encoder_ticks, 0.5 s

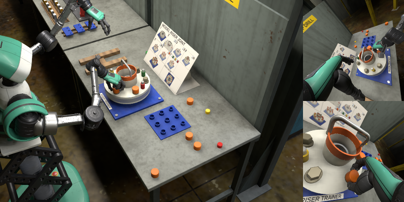R joints 77 11 -70 87 31 -105 85, 557 15 956, 0 -1 -100, 91 -42 1, 34, tips 14 22 124, 24 71 125, 7 72 125, -11 43 56, -22 42 51. L joints 90 32 -25 69 72 -109 -24, 577 250 1209, 0 1 -100, -65 76 1, 96, tips 15 12 123, 23 -106 124, 7 -106 125, -10 -40 66, -22 -39 60. Torso joints 249. Base. Camera 60 -1308 2220, 35 63 -70, 87 -49 -1
2926,2168,1253,3043,2395,853,3019,34,14,22,124,24,71,125,7,72,125,-11,43,56,-22,42,51,3073,2415,1758,2829,2864,813,1780,96,15,12,123,23,-106,124,7,-106,125,-10,-40,66,-22,-39,60,249,0,0,2048

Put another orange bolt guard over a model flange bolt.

2964,2255,1243,3119,2460,856,3016,50,14,14,124,24,80,125,7,79,125,-11,42,57,-22,42,54,3076,2414,1757,2829,2863,812,1782,96,16,12,123,24,-106,124,7,-107,125,-10,-40,66,-21,-39,60,248,0,0,2048
